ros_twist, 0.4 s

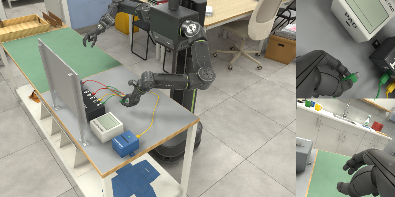R 482 -300 183, 36 25 -90, 88 -42 24, 27, tips 13 33 104, 18 73 105, 3 73 106, -9 32 49, -18 32 45. L 570 199 82, 23 -89 -40, -30 -45 84, 2, tips 15 -41 102, 17 -57 107, 2 -55 108, -8 -32 49, -18 -32 46. Base. Camera 1152 1149 912, -50 -63 -60, -79 62 1

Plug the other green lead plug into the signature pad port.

right_twist: {linear: {x: 0.000, y: 0.000, z: 0.000}, angular: {x: 0.00, y: 0.00, z: 0.00}}
right_gripper: {position: 0.027}
right_thumb: {thumb_x: 0.000, thumb_y: 0.000, thumb_z: 0.000}
right_index: {index_x: 0.000, index_y: 0.000, index_z: 0.000}
right_middle: {middle_x: 0.000, middle_y: 0.000, middle_z: 0.000}
right_ring: {ring_x: 0.000, ring_y: 0.000, ring_z: 0.000}
right_little: {little_x: 0.000, little_y: 0.000, little_z: 0.000}
left_twist: {linear: {x: 0.022, y: 0.129, z: -0.028}, angular: {x: -0.31, y: 0.32, z: 0.43}}
left_gripper: {position: 0.000}
left_thumb: {thumb_x: 0.000, thumb_y: 0.000, thumb_z: 0.000}
left_index: {index_x: 0.000, index_y: 0.000, index_z: 0.000}
left_middle: {middle_x: 0.000, middle_y: 0.000, middle_z: 0.000}
left_ring: {ring_x: 0.000, ring_y: 0.000, ring_z: 0.000}
left_little: {little_x: 0.000, little_y: 0.000, little_z: 0.000}
cmd_vel: {linear: {x: 0.000, y: 0.000}, angular: {z: 0.000}}
